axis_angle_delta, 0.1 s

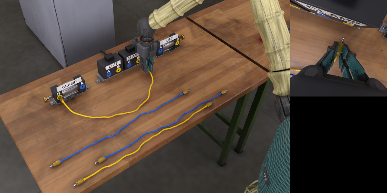R 617 -624 50, -1 1 -100, -80 -60 0, 14. Camera 617 561 1069, 0 -69 -72, -100 -1 1

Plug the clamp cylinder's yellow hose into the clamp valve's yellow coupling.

position: 0.1 -0.2 0.0; rotation: -0.06 0.24 -0.97 0.1; gripper: 0.0
